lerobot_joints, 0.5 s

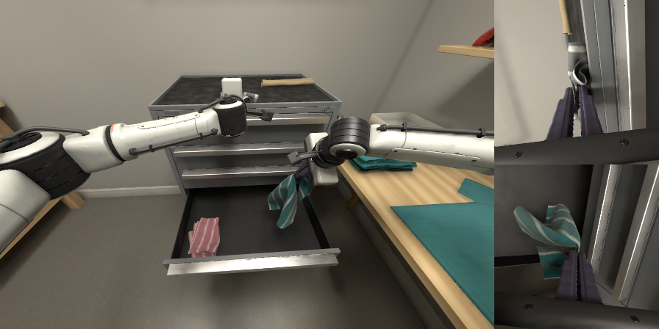R joints 97 50 -99 115 62 -72 -20, 546 -203 799, 53 0 -85, 85 1 53, 2. L joints 89 12 -86 83 8 -70 -6, 729 6 996, 99 -2 -14, -14 0 -99, 10. Torso joints 196. Base. Head -3 40. Camera 155 -4 1175, 77 -4 -64, -5 -100 0
{"right_j1.pos": 96.9, "right_j2.pos": 50.0, "right_j3.pos": -98.9, "right_j4.pos": 115.4, "right_j5.pos": 62.1, "right_j6.pos": -72.4, "right_j7.pos": -19.6, "right_grip.pos": 2, "left_j1.pos": 88.8, "left_j2.pos": 12.5, "left_j3.pos": -86.4, "left_j4.pos": 83.5, "left_j5.pos": 8.1, "left_j6.pos": -70.4, "left_j7.pos": -6.3, "left_grip.pos": 8, "t1.pos": 196.3, "forward.pos": 0.0, "left.pos": 0.0, "turn_left.pos": 0.0, "pan.pos": -3.0, "tilt.pos": 39.9}

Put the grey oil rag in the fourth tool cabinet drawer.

{"right_j1.pos": 96.9, "right_j2.pos": 50.0, "right_j3.pos": -98.9, "right_j4.pos": 115.4, "right_j5.pos": 62.1, "right_j6.pos": -72.4, "right_j7.pos": -19.6, "right_grip.pos": 2, "left_j1.pos": 88.1, "left_j2.pos": 12.5, "left_j3.pos": -86.7, "left_j4.pos": 83.7, "left_j5.pos": 7.1, "left_j6.pos": -70.4, "left_j7.pos": -5.6, "left_grip.pos": 0, "t1.pos": 196.3, "forward.pos": 0.0, "left.pos": 0.0, "turn_left.pos": 0.0, "pan.pos": -3.0, "tilt.pos": 40.0}
